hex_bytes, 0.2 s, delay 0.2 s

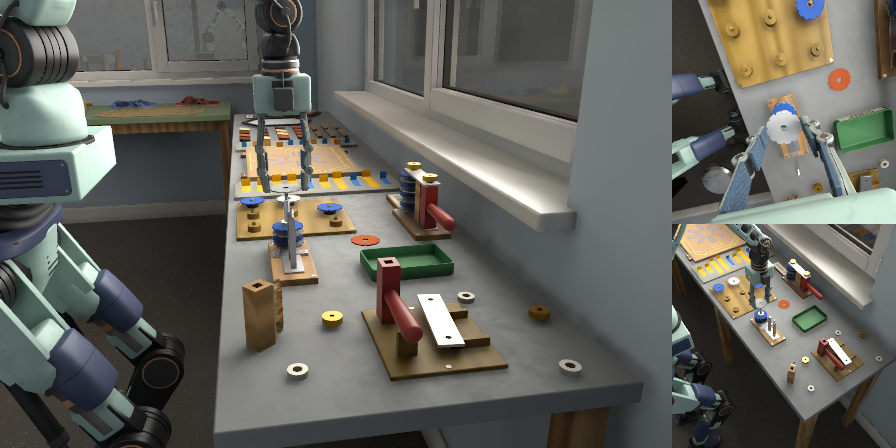R -94 247 968, 0 100 0, 99 0 17, 56. Base. Camera 384, 0 33 95, 100 1 0

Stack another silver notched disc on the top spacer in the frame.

80B80B88D800800800A2E800800800
